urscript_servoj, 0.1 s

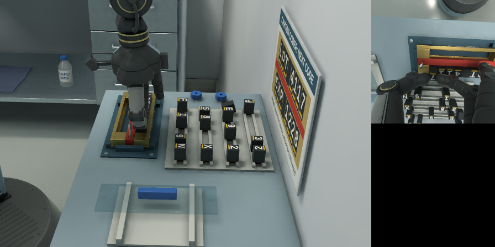R joints 9 50 30 109 -47 30 -76, 679 167 56, 5 4 -100, -62 78 0, 12, tips 0 -19 158, 30 111 168, 0 16 160, -30 110 168. Torso joints 627. Base. Camera 1296 -446 572, -54 66 -52, 77 64 2
servoj([0.1567, 0.8720, 0.5295, 1.9019, -0.8138, 0.5221, -1.3208])
rq_move(234)
set_thumb([0.000, -0.019, 0.158])
set_index([0.030, 0.111, 0.168])
set_middle([0.000, 0.016, 0.160])
set_ring([-0.030, 0.110, 0.168])
set_torso([0.627])
set_base([0.000, 0.000, 0.0000])

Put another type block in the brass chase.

servoj([0.1538, 0.8610, 0.5053, 1.9351, -0.8426, 0.4403, -1.2945])
rq_move(255)
set_thumb([0.000, -0.017, 0.157])
set_middle([0.000, 0.013, 0.158])
set_ring([-0.030, 0.111, 0.167])
set_base([0.000, 0.000, 0.0001])
